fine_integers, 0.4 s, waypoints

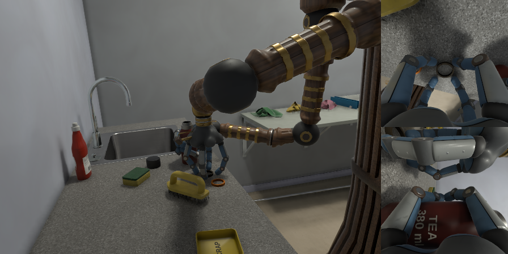R 656 -148 89, 50 86 0, 61 -36 71, 4, tips 0 -11 169, 13 -2 169, 0 12 169, -13 -1 169. L 556 -68 19, 0 0 -100, 98 -19 0, 60, tips 0 40 178, 40 0 179, 0 -40 179, -40 0 179. Camera 555 894 453, 5 -96 -26, -100 -3 -7
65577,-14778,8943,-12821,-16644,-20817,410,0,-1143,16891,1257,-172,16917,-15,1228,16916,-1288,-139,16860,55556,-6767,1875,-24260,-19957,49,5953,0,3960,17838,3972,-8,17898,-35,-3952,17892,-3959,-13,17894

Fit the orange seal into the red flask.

65539,-14767,8893,-12809,-16611,-20828,0,-400,1037,15219,-506,529,15976,1194,-361,15932,771,-1736,15613,55219,-5962,4052,-24261,-19957,53,5959,0,3924,17817,3957,-8,17903,-36,-3922,17808,-3936,-15,17824
